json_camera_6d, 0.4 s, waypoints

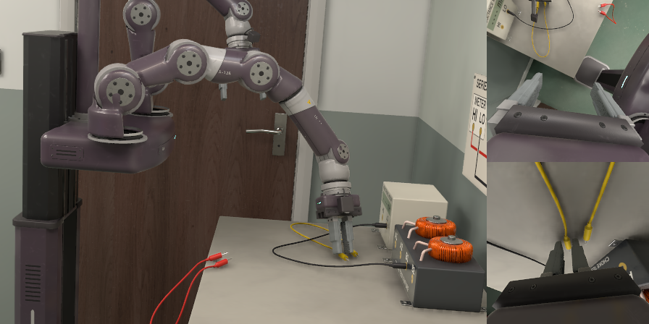R 230 200 1759, 8 98 -20, 93 -1 37, 19. L 0 -175 1988, 7 99 -13, -97 3 -23, 94. Base. Camera 560, 6 -98 -20
{"right": {"position": [0.230, 0.200, 1.759], "rotation": [-0.356, 0.214, 0.910, 0.931, -0.006, 0.365], "gripper": 0.019}, "left": {"position": [0.000, -0.175, 1.988], "rotation": [0.225, -0.146, -0.963, -0.972, 0.033, -0.232], "gripper": 0.094}, "base": [0.000, 0.000, 0.000]}

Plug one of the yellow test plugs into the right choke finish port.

{"right": {"position": [0.229, 0.210, 1.762], "rotation": [-0.356, 0.214, 0.910, 0.931, -0.005, 0.365], "gripper": 0.000}, "left": {"position": [0.000, -0.175, 1.989], "rotation": [0.224, -0.147, -0.963, -0.972, 0.034, -0.232], "gripper": 0.094}, "base": [0.001, 0.000, 0.001]}
